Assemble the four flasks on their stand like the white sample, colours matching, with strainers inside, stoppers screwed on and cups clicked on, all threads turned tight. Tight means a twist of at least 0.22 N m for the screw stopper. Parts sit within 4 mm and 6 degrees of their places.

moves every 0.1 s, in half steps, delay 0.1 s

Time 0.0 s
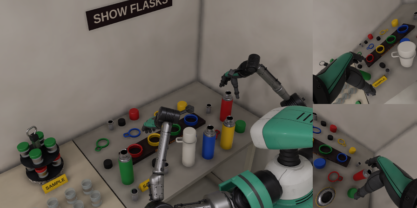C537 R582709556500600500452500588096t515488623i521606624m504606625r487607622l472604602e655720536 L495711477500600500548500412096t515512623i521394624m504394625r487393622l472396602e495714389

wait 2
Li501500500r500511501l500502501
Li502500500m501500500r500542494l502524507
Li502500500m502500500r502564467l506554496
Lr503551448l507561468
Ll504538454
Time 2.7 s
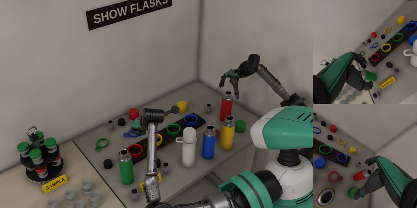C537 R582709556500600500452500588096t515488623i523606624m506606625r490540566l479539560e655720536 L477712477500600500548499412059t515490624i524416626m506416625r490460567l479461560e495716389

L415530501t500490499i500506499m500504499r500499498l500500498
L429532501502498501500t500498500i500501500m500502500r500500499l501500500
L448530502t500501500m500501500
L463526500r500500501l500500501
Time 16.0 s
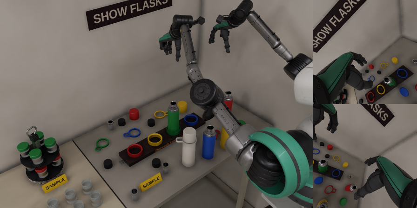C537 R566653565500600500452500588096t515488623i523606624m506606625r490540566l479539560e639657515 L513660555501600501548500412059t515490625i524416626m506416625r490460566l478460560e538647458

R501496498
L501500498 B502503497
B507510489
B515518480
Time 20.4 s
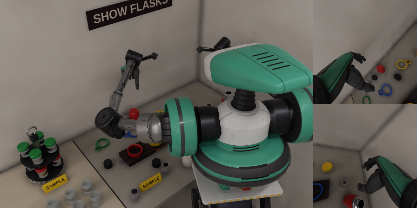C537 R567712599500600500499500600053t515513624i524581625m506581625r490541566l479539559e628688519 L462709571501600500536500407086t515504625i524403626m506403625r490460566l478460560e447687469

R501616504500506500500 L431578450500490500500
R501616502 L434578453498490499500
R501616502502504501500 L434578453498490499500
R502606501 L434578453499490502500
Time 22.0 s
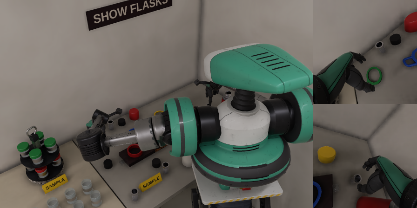C537 R567753600500600501502499600054t515512624i524581625m506581625r490540566l479539560e625703512 L419764540500600500556499417086t515504625i524403626m506403625r490460566l478460560e438683440

hold
hold
L502506501
L502514499502500501500t500499500i500501500m500501500
L503524497t500497500i499500500m500502500
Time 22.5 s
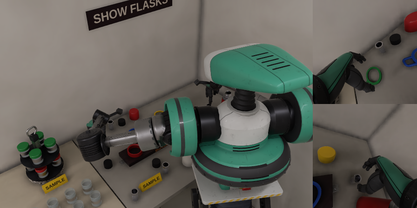C537 R567753600500600501502499600054t515512624i524581625m506581625r490540566l479539560e625703512 L419765540500600500555500417086t515504625i524403626m506403625r490460566l478460560e438684440

L503532497501500502500t500493501i500502500m500504500r500499498l501500498
L503538497t499500500i500499500m500501500r500499500l501500500
L502540499i500501500m500499500r500500501
L500532500t500503499r500500501
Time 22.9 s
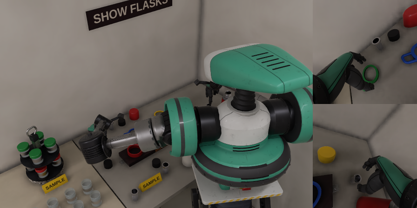C537 R567753600500600501502499600054t515512624i524581625m506581625r490540566l479539560e625703512 L420772539499600501555501417081t515500625i524403626m506406625r490459565l479460559e439687441

L500524500t500499500m500502500
L500514500t500497500i500503500
L500508500t500498500
Lt500499500i500498499m500501500
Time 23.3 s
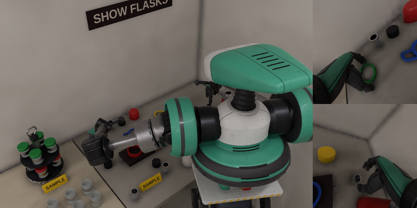C537 R567753600500600501502499600054t515512624i524581625m506581625r490540566l479539560e625703512 L420776539499600501555501417081t515502624i523406626m506406625r490459566l479460559e441691442

Lt500493501i500499500m500504500r500500499l500500499
Lt501488501i500502500m500506500r500500497l500500497
L501506498t501486501i500505501m500507500
Lr500500497
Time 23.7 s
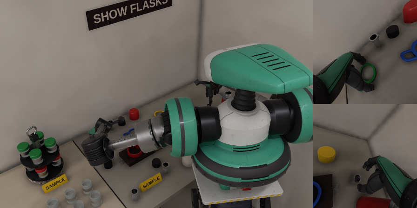C537 R567753600500600501502499600054t515512624i524581625m506581625r490540566l479539560e625703512 L420776539499600500555501417074t515499625i523408626m506411625r490460564l479460557e441691442

L498504499i500503500m500501500r500500497l501500498
L498502501t500500499i500499499m500502500r500500503l500501503
Lt500498499i500500499m500505500
Lt500497499i500502499l500500503
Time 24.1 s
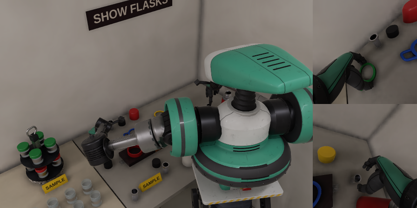C537 R567753600500600501502499600054t515512624i524581625m506581625r490540566l479539560e625703512 L420776539499600500555500417068t515495624i523409626m506414625r490460564l479461558e441691442

Lt500494500i500504500m500505500
Lt500498500i500505500m500500501
Li500506500
hold
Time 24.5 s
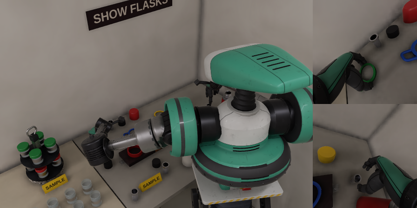C537 R567753600500600501502499600054t515512624i524581625m506581625r490540566l479539560e625703512 L420776539499600501555501417065t515494624i523414625m506416626r490460566l479461559e441691442

Li500505500
Lt500497500i500501500m500501499
Lt500492500i500502500m500503499r500500499l500500499
Lt501487500i500504500m500505499r500500497l500500497
Lt501485500i500505500m500506499
Lr500500497
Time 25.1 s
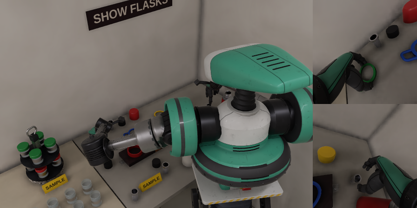C537 R567753600500600501502499600054t515512624i524581625m506581625r490540566l479539560e625703512 L420776539499600501555501417062t515494624i524417625m506417625r490460565l479461558e441691442

Lt501485500i499506500m500506500r500500497l501499498
Lt501486500l501499498
Lr500500497l501499498
Lm500506499r500500497l500500498
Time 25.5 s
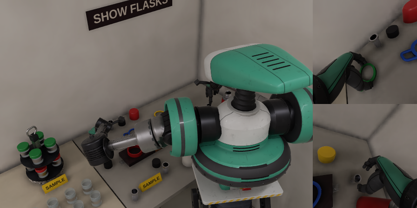C537 R567753600500600501502499600054t515512624i524581625m506581625r490540566l479539560e625703512 L420776539499600500555501417061t515493624i523417625m506417625r490460561l479460555e441691442

L500500500
L502490499r499499497l500500498
L506476500502502501500
L518458503
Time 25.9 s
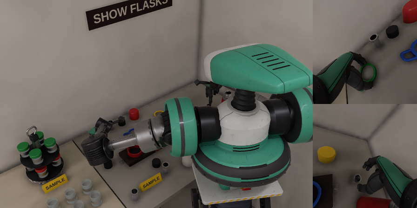C537 R567753600500600501502499600054t515512624i524581625m506581625r490540566l479539560e625703512 L420775539499600501555501417061t515493624i523417626m506417626r490459558l479460553e440689441

L534446505500506500500r500499499l500499499
L556436509500510500500
L575434514500512500500
L587434516498514499500r500499499l500499499e493472502
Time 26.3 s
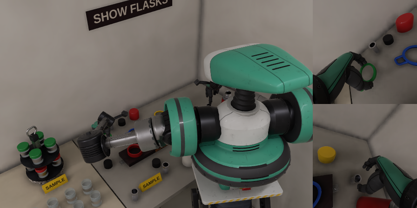C537 R567753600501600501502499600054t515512624i524581625m506581625r490540566l479539560e625703512 L427765540499600502552502415061t515493624i523417626m506417626r490458557l478459552e438684440

L589436514498514499500
L589436514498514499500
R501500498 L594440513499514498500
L595438516501516498500
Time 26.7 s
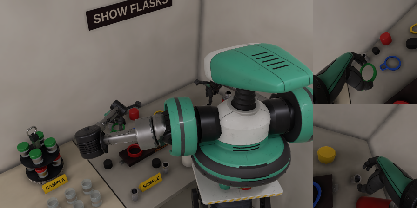C537 R567753600500600501502499600054t515512624i524581625m506581625r490540566l479539560e625702512 L445752543499600501544501410061t515493624i523417626m506417626r490458556l478458551e437680440

L595440518500516500500
L595442518498516499500
R500500500 L595442516498516499500
L593442515498516499500
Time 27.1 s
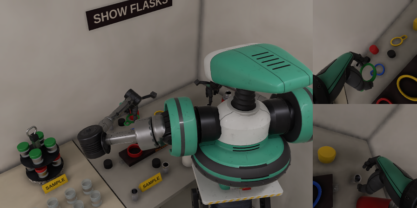C537 R567753600501600501502499600054t515512624i524581625m506581625r490540566l479539560e625702512 L465739547499600501533501406061t515493624i523417626m506417626r490458556l478458551e439684445

L595444516500514500500
L595444516501514498500
L595444516501516498500
L597448516498516499500
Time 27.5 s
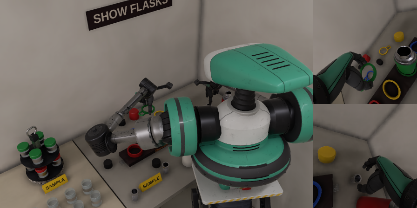C537 R567753600501600501502499600054t515512624i524581625m506581625r490540566l479539560e625702512 L485727550500600501523501403061t515493624i523417626m506417626r490458556l478458551e443691455

L599456517498516499500
L593474517500516500500e540516565
L581494514500514500500e536512551
L561510511501510498500
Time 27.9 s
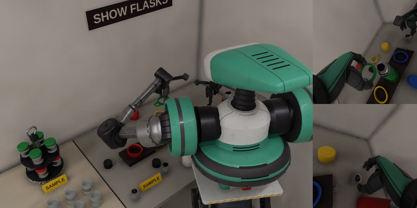C537 R567753600501600501502499600054t515512624i524581625m506581625r490540566l479539560e625702512 L505718554500600500512500401061t515493624i523417626m506417626r490458556l478458551e452696469

L542516507501506498500
L520512503t499487499r500499500
L506504500
hold
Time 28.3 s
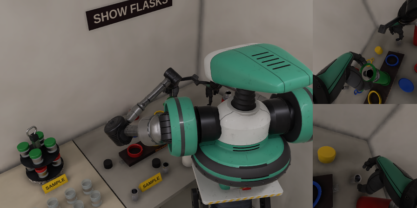C537 R567753600500600501502499600054t515512624i524581625m506581625r490540566l479539560e625703512 L514721555500600500506500400061t515493624i523417626m506417626r490457556l478458551e457699475

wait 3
L500500500t501487499
hold
hold
L500504500
L500510500502500501500
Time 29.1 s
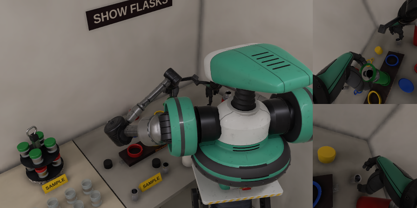C537 R567753600500600501502499600054t515512624i524581625m506581625r490540566l479539560e625703512 L514721555500600500507500400061t514493624i523417626m506417625r490457556l478458551e456699474

L500520500
L499526498502500501500
L498534499t502487500
L500538500502500499500
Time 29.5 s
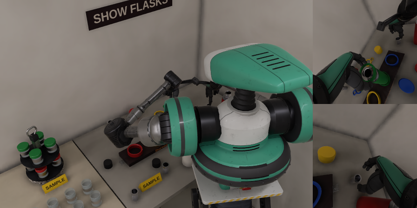C537 R567753600500600501502499600054t515512624i524581625m506581625r490540566l479539560e625703512 L514725555500600501506501400061t514493624i523417626m506417625r490457556l478458551e456700473

L502536501
L501528498
L501520498
L500512500
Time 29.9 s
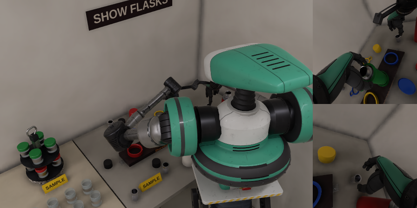C537 R567753600500600501502499600054t515512624i524581625m506581625r490540566l479539560e625703512 L514732555501600502506502400061t515493624i523417626m506417625r490457556l478458551e456702470

hold
hold
hold
R499510502 Lt500493500i500503500m500503500
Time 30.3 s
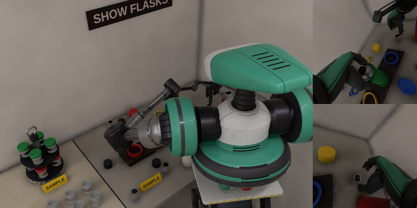C537 R567753600500600501502499600054t515512624i524581625m506581625r490540566l479539560e625702512 L514733555501600502507502400061t515493624i523417626m506417625r490457556l478458551e456702470

R500520500t500503500i500497500m500497500 Lt500499500i500500501m500501500
R502532501498500501500t500505500i500498500m500498500r500500499 Lt500501500i500499500m500499500
R502538501t500503500i500498500r500500499 Lt500502500i500498500m500498500
R501538502t500503500i500498500m500499500 Lt500502500i500498499m500498500
